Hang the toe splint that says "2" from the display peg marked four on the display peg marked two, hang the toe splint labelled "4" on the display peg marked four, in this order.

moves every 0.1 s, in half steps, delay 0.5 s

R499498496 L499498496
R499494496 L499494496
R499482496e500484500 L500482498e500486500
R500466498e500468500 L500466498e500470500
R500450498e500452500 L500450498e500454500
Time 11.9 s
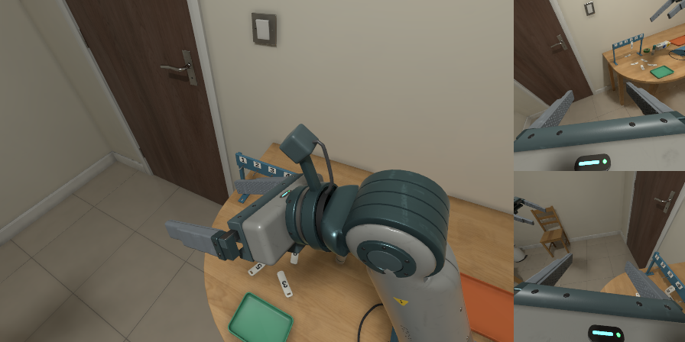C545 R475579310425548546562525575128e555621252 L347580294555548568574510434128e260600202

R499440496e503440503 L499440496e500446502
R499436496e503438505 L499438496e501444504
R499438496e503440503 L497440497e501446504
R500444498e500446502 L499446496e500450502
R500446498e500448500 L499446496e500450500
R499448496e500448500 L499448496e500450500
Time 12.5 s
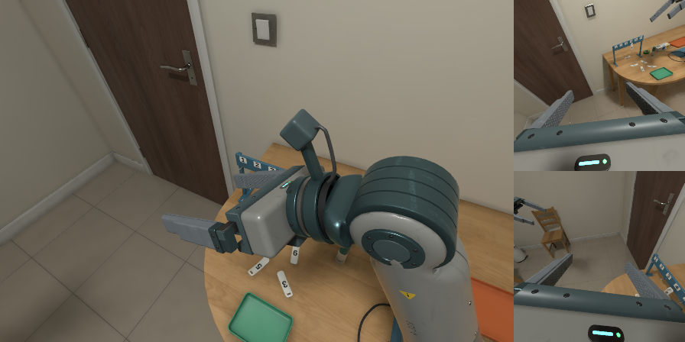C545 R475574310425548546561525575128e555616252 L347575294555548568574510434128e260595203

R499448496e500450500 L500448498e500452500
R499448496e500450500 L500450498e500452500
R499450496e500452500 L500450498e500454500
R499458496e499460496 L499460496e499460496
R499474496e497474495 L499474496e501474496
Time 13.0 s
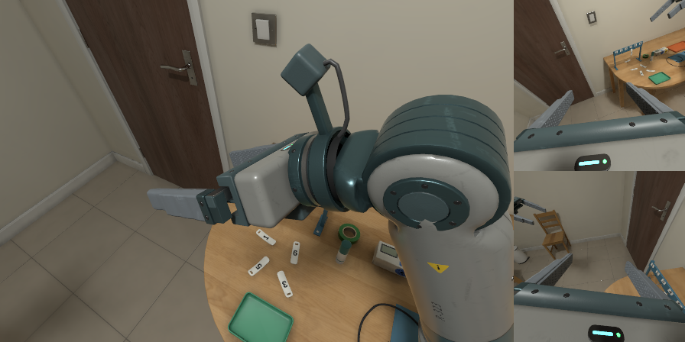C545 R475561310425548546561525575128e556603253 L347562294555548568574510434128e260582203

hold
hold
hold
hold
hold
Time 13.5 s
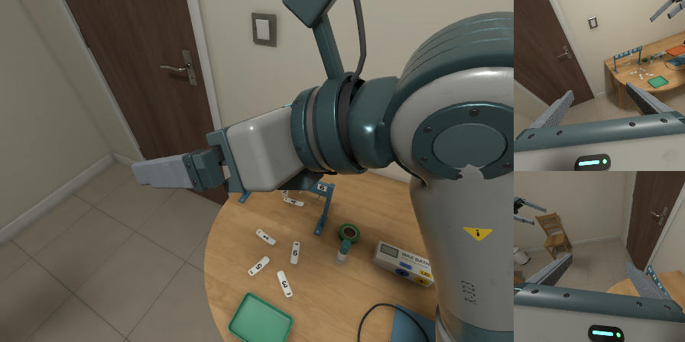C545 R475550310425548546562525575128e555592253 L347551294555548568574510434128e260571203

hold
R497496497
R493494498502498501500
R488492501505496505500
R482490502508492508500e496506499
R476486504509490510500e499508496
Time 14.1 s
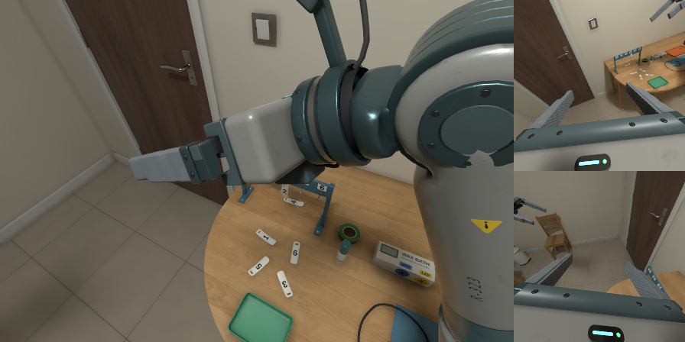C545 R475549310425548546562525575128e555591252 L347550294555548568574510434128e260570202

R470482503511488512500e499508496
R466478504514488515500e495512497
R463474507517486518500e493518496
R461472510518486522500e491522496
R460466512521486526500e490524494
R463462515524488529500e488526495
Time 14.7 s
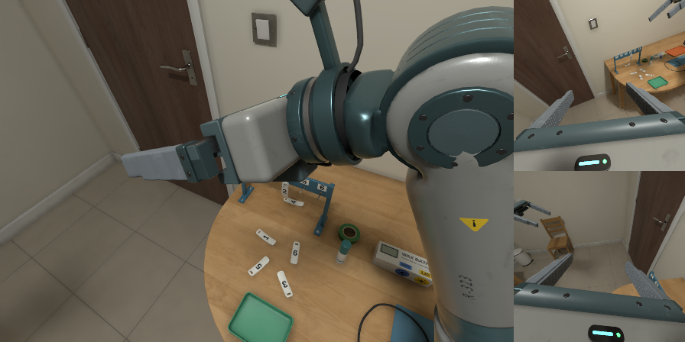C545 R472548311421543544557524578128e555592252 L347550294555548568574510434128e260570203

R466458519524490531500e488528493
R470456522527494534500e487530491
R476454527528498536500e485532491
R483454531528502538500e485534489
R491456537527506541500e483534490
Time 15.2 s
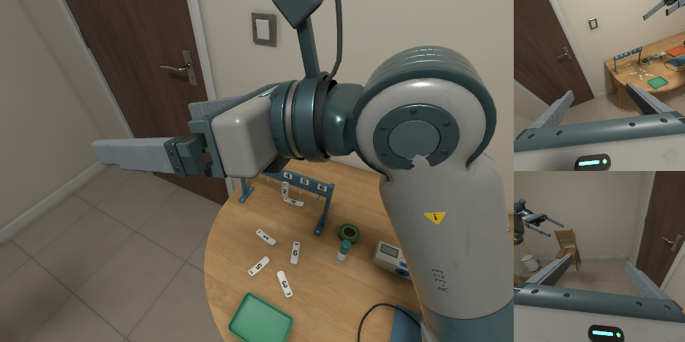C545 R464543313412526540545521587128e553596251 L347550294555548568574510434128e260570203

R503460545527512541500e481536488
R513464552525518541500e481538488
R525472560523526542500e478538487
R535482566518532541500e478538487
R544496571516538539500e478538485
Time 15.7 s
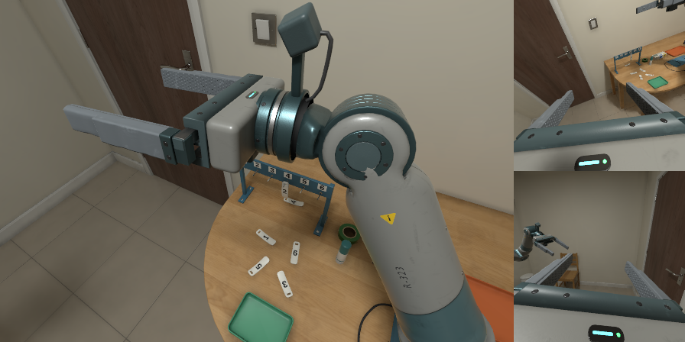C545 R458533320407495537537514592128e551602249 L347550294555548568574510434128e260570203

R554512577511542536500e478536485
R561530582506548533500e477536483
R570548582499552529500
R571566579494556524500
R574582574488556519500e477532483
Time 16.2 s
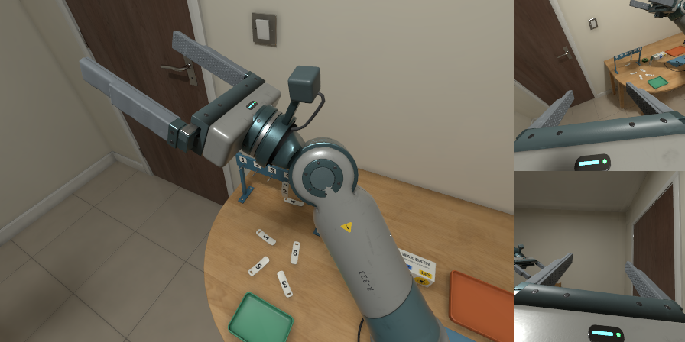C545 R460526331419463544544509589128e546610247 L347550294555548568574510434128e260570203

R573598569483558515500e476532485
R573616562478558510500e476532485
R569630553472558505500e478528485
R563640540467554502500e480526484
R556646527465552498500e478524485
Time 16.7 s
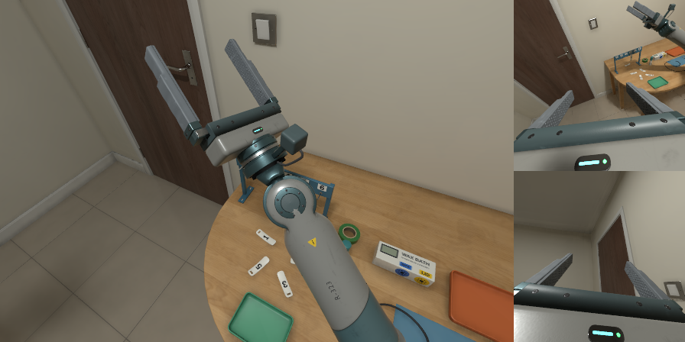C545 R475534351455442567572521566128e541618243 L347550294555548568574510434128e260570203

R551650516462548495500e478522487
R547650505459546494500
R540648496457542492500
R533644486458538490500
R527636477458532488500
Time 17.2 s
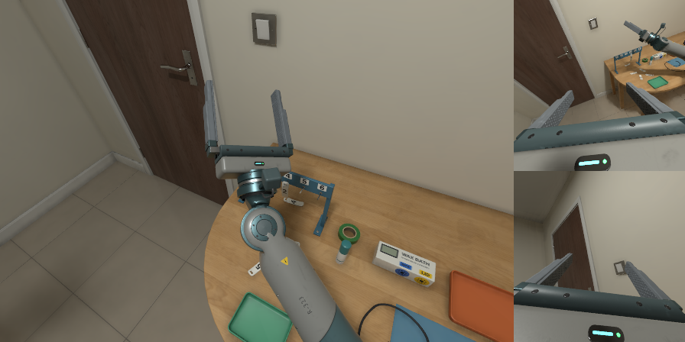C545 R491560365493453588591534525128e535626238 L347550294555548568574510434128e260570203

R521628470460528487500
R517614467460524489500
R512604464463522491500
R510592465467518490500
R508578465471516491500
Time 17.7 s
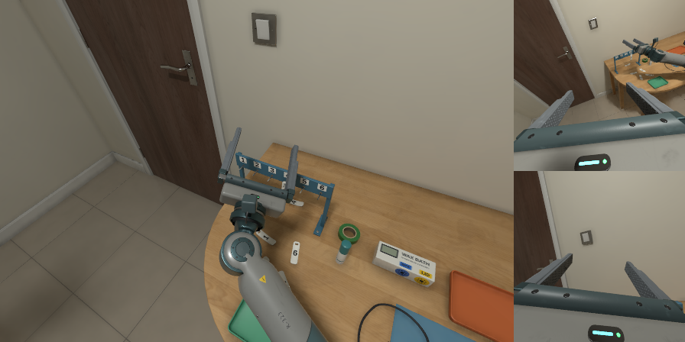C545 R501594366524481595594529482128e530631235 L347550294555548568574510434128e260570203

R506564468475512492500
R503550472480510495500
R503538479484506496500e497502503
R501524485489504497500
hold
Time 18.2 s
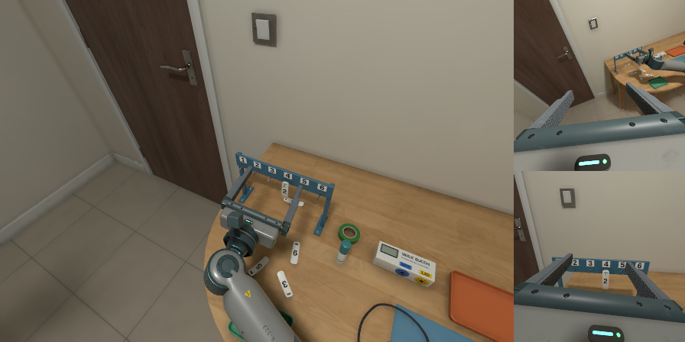C545 R504620360541506591590512458128e526635232 L347550294555548568574510434128e260570203

R501502496
R501498498
hold
hold
hold
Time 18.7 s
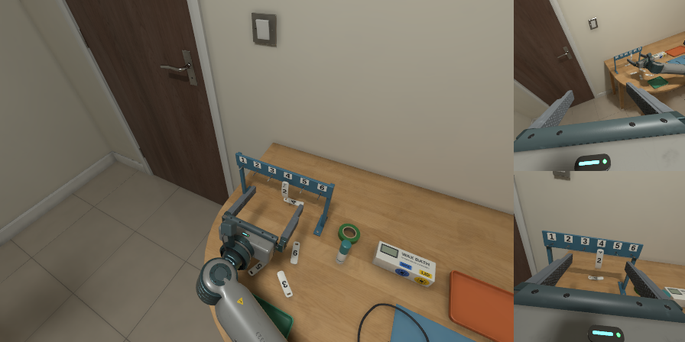C545 R505632354548517586587500451128e525636230 L346550294555548568574510434128e260570203

hold
hold
R499496496
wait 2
R501498498
hold
R501498498500500500460
R502498500500500500460
R502498501500500500460
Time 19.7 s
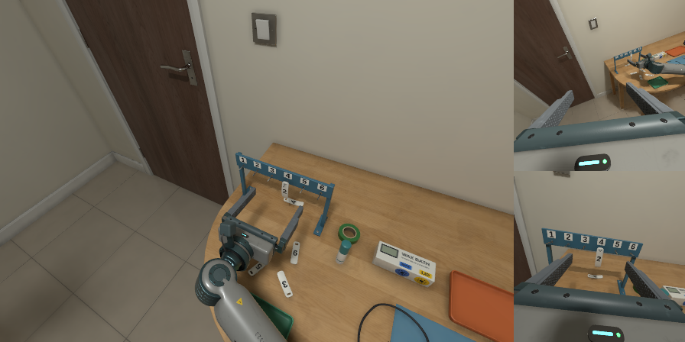C545 R505632354548517586587500451128e525636230 L347550294555548568574510434128e260570203

R506498507500500500460
R510500514500500500466
R511500520
R514500523
R514500523
R514500523
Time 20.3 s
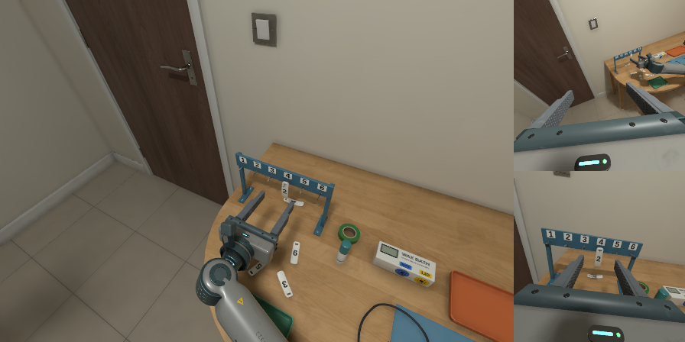C545 R506632354548517586587500451061e525636230 L347550294555548568574510434128e260570203

R514500523
R516500525
R516500525
R516498523
R511498518500502502500
